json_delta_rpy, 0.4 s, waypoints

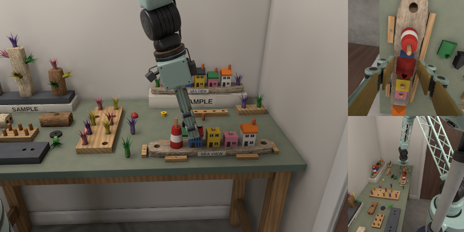R 682 -94 98, 18 -19 -96, 73 68 0, 54. Base. Camera 55 -567 544, 67 58 -46, 66 -76 -1

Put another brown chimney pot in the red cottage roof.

{"arm": {"position": {"x": 1.5, "y": 2.3, "z": 26.2}, "grip": 0.29}, "base": {"forward": -0.1, "left": 0.0, "turn_left": 0.0}}
